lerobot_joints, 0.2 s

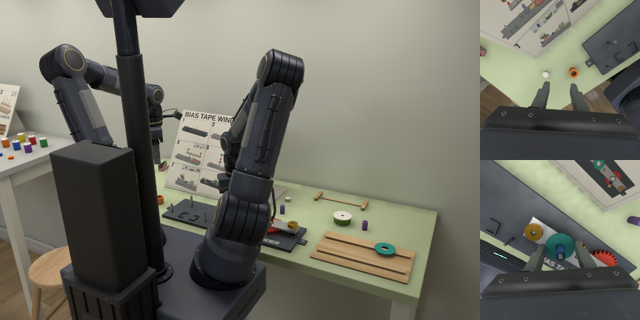R joints -29 29 7 123 -30 44 20, 316 -41 50, 0 0 -100, 65 -76 0, 55. L joints 56 3 52 114 -25 65 -37, 354 297 151, 0 0 -100, -70 -71 0, 38. Torso joints 493. Base. Camera -662 -608 663, 81 46 -37, 48 -87 -2
{"right_j1.pos": -28.7, "right_j2.pos": 29.3, "right_j3.pos": 7.4, "right_j4.pos": 123.1, "right_j5.pos": -29.5, "right_j6.pos": 44.0, "right_j7.pos": 19.5, "right_grip.pos": 50, "left_j1.pos": 55.6, "left_j2.pos": 3.5, "left_j3.pos": 52.3, "left_j4.pos": 113.6, "left_j5.pos": -25.4, "left_j6.pos": 65.3, "left_j7.pos": -37.2, "left_grip.pos": 35, "t1.pos": 492.9, "forward.pos": 0.0, "left.pos": 0.0, "turn_left.pos": 0.0}

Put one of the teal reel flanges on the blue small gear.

{"right_j1.pos": -28.7, "right_j2.pos": 29.3, "right_j3.pos": 7.5, "right_j4.pos": 123.0, "right_j5.pos": -29.5, "right_j6.pos": 44.1, "right_j7.pos": 19.5, "right_grip.pos": 59, "left_j1.pos": 55.6, "left_j2.pos": 3.5, "left_j3.pos": 52.3, "left_j4.pos": 113.6, "left_j5.pos": -25.4, "left_j6.pos": 65.3, "left_j7.pos": -37.2, "left_grip.pos": 35, "t1.pos": 492.9, "forward.pos": 0.2, "left.pos": -0.2, "turn_left.pos": 0.0}
